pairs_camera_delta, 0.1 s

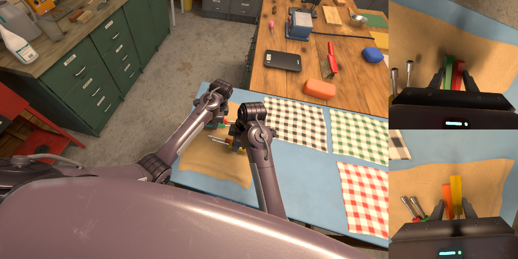R 172 60 656, -1 52 85, -28 82 -50, 43. L 96 -33 743, 0 52 86, 5 -86 52, 47. Base. Camera 1518, 0 -52 -86

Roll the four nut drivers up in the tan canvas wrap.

R: position x=+0 y=+0 z=+0 grip=-6 | L: position x=+0 y=+0 z=+0 rotation rx=+0.4 ry=+0.3 rz=-0.2 grip=-3
